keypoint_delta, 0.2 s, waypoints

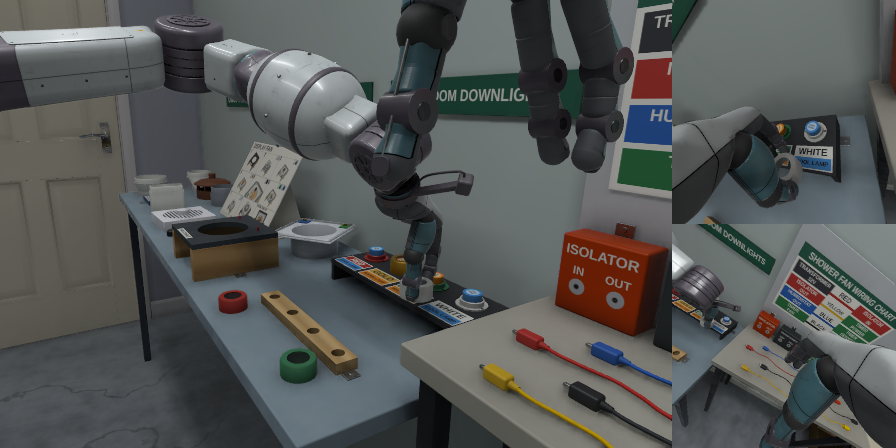R 93 23 276, 0 100 0, 86 0 50, 119, tips 21 -14 152, 30 130 154, 6 130 155. L 136 278 700, 0 100 1, -40 1 -91, 44, tips 21 -22 153, 30 -87 154, 5 -87 154. Base. Camera 379, 0 25 97, 100 -1 0

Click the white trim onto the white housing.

R500500499499501501499501501t500500500 L585493521501500516504500482t502467492i499521494m501512496 B500500500
